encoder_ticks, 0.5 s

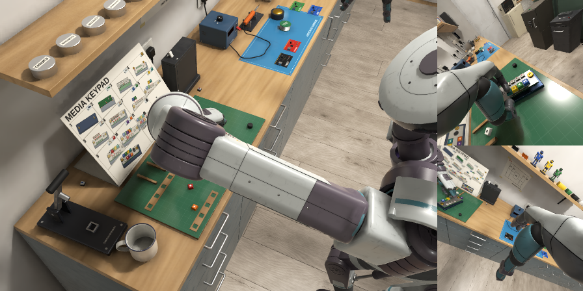R joints 102 132 -47 130 112 -70 12, 323 -560 405, 0 0 -100, 100 -9 0, 119, tips 21 -14 152, 30 130 154, 6 130 155. L joints 139 12 -138 92 -3 32 89, 668 -119 51, -2 -7 -100, 23 97 -8, 10, tips 24 -36 133, 26 -78 134, 8 -54 92. Torso joints 439. Camera 262 696 1097, 27 -58 -77, -90 -43 1
3208,3545,1515,3524,3319,1247,2182,119,21,-14,152,30,130,154,6,130,155,3632,2185,479,3089,2016,2413,3059,10,24,-36,133,26,-78,134,8,-54,92,439

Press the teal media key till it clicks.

3210,3547,1514,3524,3320,1248,2180,119,21,-14,152,30,130,154,6,130,155,3675,2174,451,3110,2055,2386,3075,14,24,-37,133,23,-90,144,8,-54,93,440
